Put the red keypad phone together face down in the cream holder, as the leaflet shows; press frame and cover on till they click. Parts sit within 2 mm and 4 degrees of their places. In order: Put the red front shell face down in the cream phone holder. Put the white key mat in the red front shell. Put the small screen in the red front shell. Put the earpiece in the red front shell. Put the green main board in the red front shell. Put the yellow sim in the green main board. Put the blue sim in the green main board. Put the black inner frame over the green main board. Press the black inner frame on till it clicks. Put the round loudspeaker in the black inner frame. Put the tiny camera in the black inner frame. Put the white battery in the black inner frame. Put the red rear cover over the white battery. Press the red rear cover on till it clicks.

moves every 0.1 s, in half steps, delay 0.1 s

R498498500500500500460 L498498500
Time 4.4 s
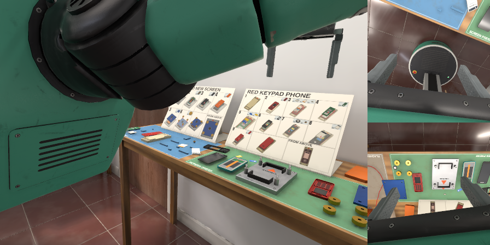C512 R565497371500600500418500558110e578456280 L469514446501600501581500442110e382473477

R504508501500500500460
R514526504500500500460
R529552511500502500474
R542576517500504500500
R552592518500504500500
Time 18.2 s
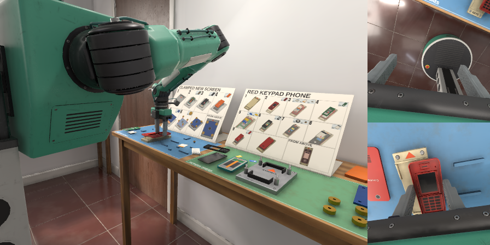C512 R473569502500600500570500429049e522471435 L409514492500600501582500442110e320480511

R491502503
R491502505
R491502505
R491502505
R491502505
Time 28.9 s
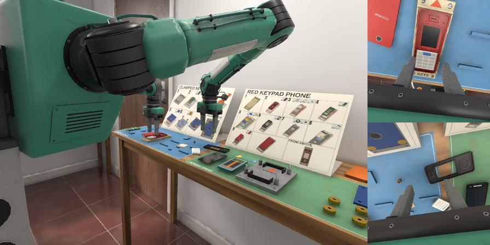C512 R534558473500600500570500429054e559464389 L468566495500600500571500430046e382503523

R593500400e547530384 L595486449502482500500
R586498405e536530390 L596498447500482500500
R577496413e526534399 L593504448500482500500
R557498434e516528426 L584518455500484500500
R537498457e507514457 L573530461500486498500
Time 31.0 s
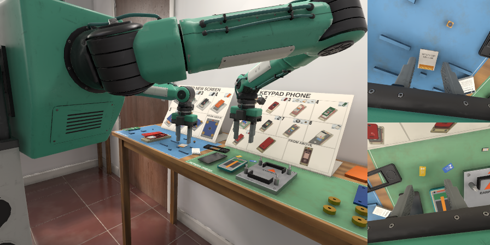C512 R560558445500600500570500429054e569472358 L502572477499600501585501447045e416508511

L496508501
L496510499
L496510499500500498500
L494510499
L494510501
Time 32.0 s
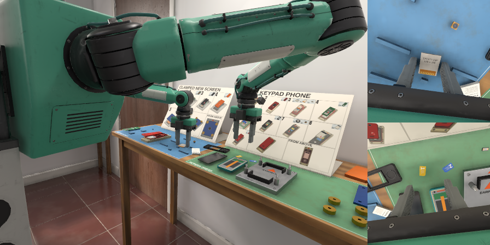C512 R560557445500600500570500429054e569472358 L501576478500600501585500447043e414511511

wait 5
L498500500
hold
hold
L498500500500500500488
hold
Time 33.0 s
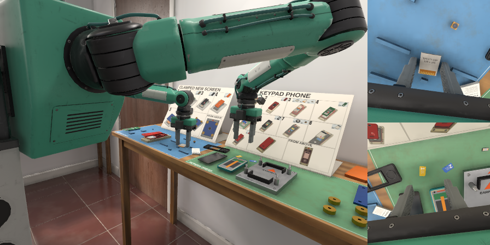C512 R560558445500600500570500429054e569472358 L502576478500600501585500447043e415511511

hold
hold
L496490501500500500497
L496472501
L484452512500504500500
L463440530498508500500
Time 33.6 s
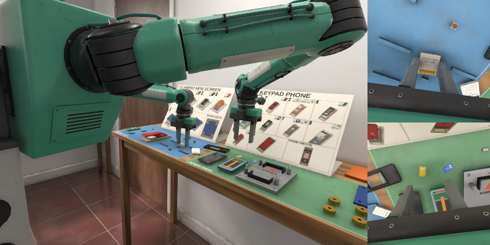C512 R560558445500600500570500429054e569472358 L501573478500600500585500447033e413509512

L441446551498514500500
L427464563500516500500e424476534
L420486568500518500500e416486531
L420496570498518500500e413492526
L422506566498518500500e414498520
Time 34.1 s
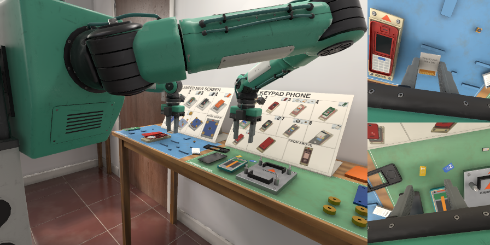C512 R560558445500600500570500429054e569472358 L487564491500600500578500437033e397504519

L429516562500514500500e425502514
L446524546500510500500
L470524523
L489518508
hold
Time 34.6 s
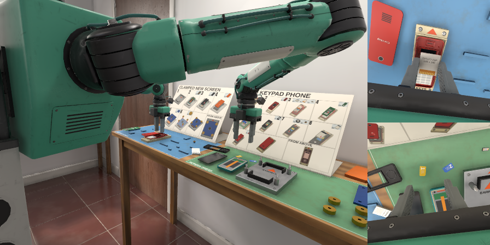C512 R560558445500600500570500429054e569472358 L471569505501600499570499428033e379505523

L498502498
hold
hold
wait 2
L500498498
L500498498500502500500
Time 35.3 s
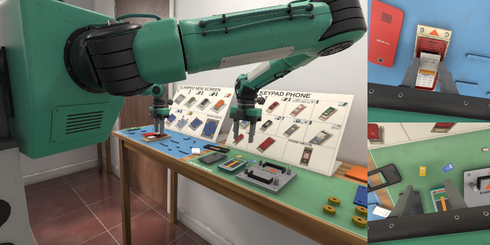C512 R560558445500600500570500429054e569472358 L471570505500600499570499429033e379505523

hold
hold
hold
L498500500
L498504502
L496508501
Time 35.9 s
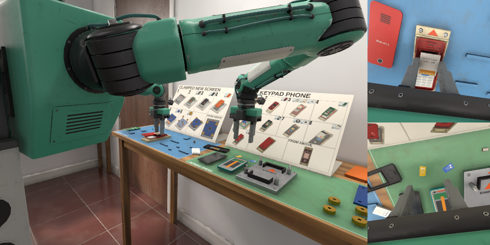C512 R560558445500600500570500429054e569472358 L471570505500600499569499428033e379506523

L496508499
L498508498
L498508498
L498506500
L498498500
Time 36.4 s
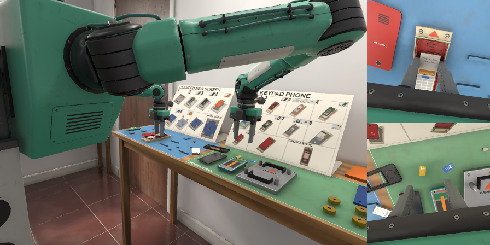C512 R560558445500600500570500429054e569472358 L471572505500600500569499428033e379507523

hold
hold
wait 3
R498498500500500500472 L498498500500500500505
hold
hold
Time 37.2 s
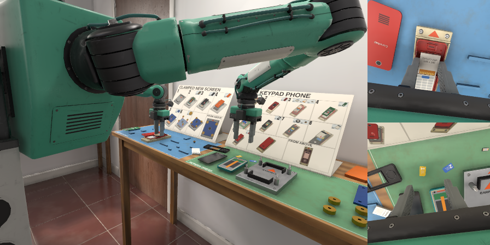C512 R560558445500600500570500429039e569472358 L471572505500600499569499428038e379506523

hold
R500498498500496500500 L498492498
R505498495500484500500 L496474499
R511498492500466500500 L487454508
R520498489500446500500 L461438528
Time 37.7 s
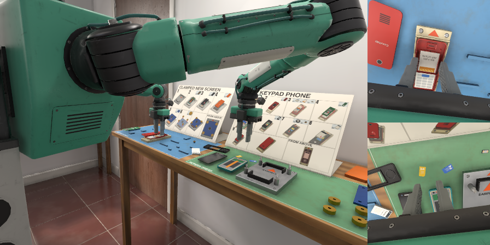C512 R561558445500600500574500432026e569472357 L471570505500600499569499428038e379506523

R524498488500430500500 L436438546
R522500489500424500500e501506492 L415458563
R520500489500422498500e501504494 L408480570e409482497
R520498491500422498500e501506492 L403492573
R520498489500420500500e501508492 L403496572
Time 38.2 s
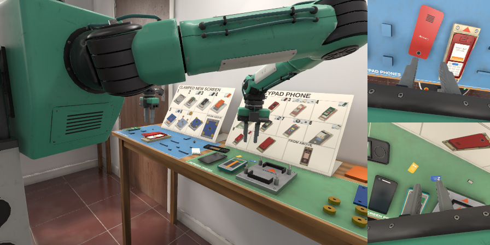C512 R567558442500600500600500495026e570475353 L452558521500600500569500428038e355498523

R520500489500420500500e501508492 L403500572
R520500491500422500500e501506492 L408498570
R520500491500422500500e501506494 L412498567
R520500491500422500500 L424500557
R518500491500422500500 L447500540
